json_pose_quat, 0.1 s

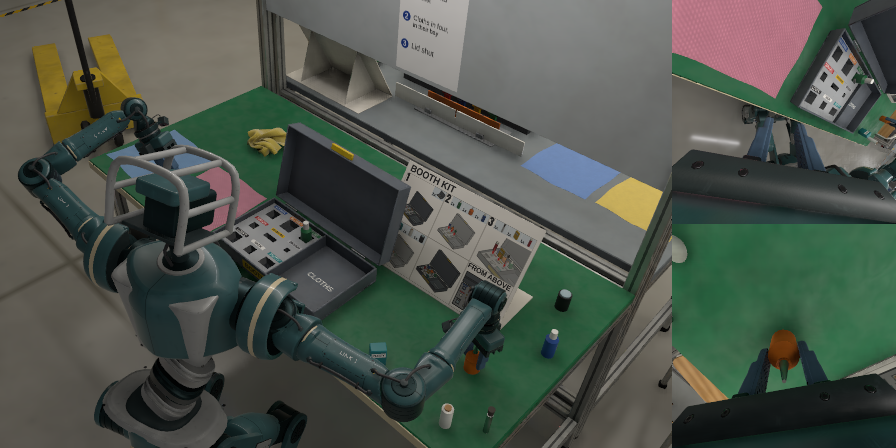R 299 -612 842, 0 0 -100, 58 82 0, 38. L 392 330 993, 0 -47 -88, 1 -88 47, 30. Base. Camera -728 -761 2094, 68 35 -65, 46 -89 1
{"right": {"position": [0.299, -0.612, 0.842], "rotation": [0.001, 0.302, 0.953, 0.002], "gripper": 0.038}, "left": {"position": [0.392, 0.330, 0.993], "rotation": [0.243, 0.970, 0.003, -0.003], "gripper": 0.030}, "base": [0.000, 0.000, 0.000]}

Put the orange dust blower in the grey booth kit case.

{"right": {"position": [0.299, -0.613, 0.842], "rotation": [0.001, 0.301, 0.953, 0.002], "gripper": 0.034}}
